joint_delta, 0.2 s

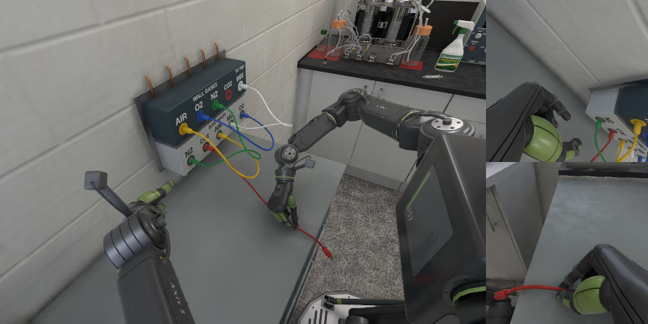R joints 73 55 -98 106 124 -47 -26, 340 -105 18, -52 24 -82, 42 91 0, 0, tips 15 40 125, 16 54 126, 6 45 63, -11 43 56, -22 42 51. L joints 108 42 -107 83 -57 35 -91, 622 83 284, 5 -96 -27, -77 -21 60, 17, tips 15 -24 124, 15 -69 125, 7 -43 74, -10 -40 66, -21 -39 59. Torso joints 418. Base. Camera 306 371 694, 28 -69 -66, -94 -35 -4

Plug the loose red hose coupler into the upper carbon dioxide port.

Rt501506496i502494496m500500504r501498504l500499502 Lt500500500i499500500m500500500r500500499l500500500 B500500500
